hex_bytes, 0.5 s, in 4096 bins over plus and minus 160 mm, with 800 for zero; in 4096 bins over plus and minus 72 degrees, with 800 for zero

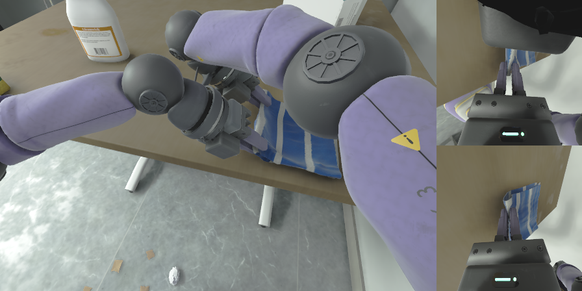R 85 259 311, 72 69 3, 68 -71 -18, 3. L 60 258 203, 72 68 8, 69 -71 -18, 9. Camera 1039, 0 79 62, 100 0 0

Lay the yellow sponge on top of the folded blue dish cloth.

81F7F87958387FD80AB378177EF79F8367FC80DB5F
